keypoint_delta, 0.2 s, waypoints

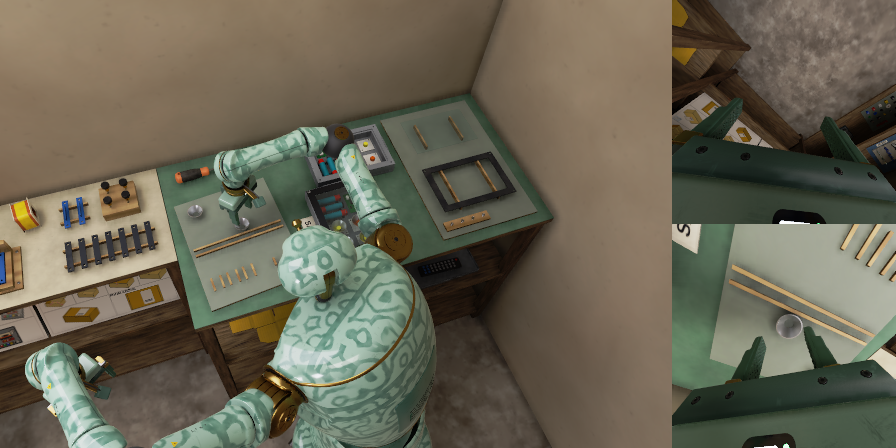R -202 1263 825, 1 100 0, -46 0 -89, 54. L -496 1259 320, 1 100 0, -56 1 -83, 110. Base. Camera 2138, 4 85 53, 100 -5 0

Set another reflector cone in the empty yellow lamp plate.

R496500493498500499498499499 L501500500497498500499501499 B500500500
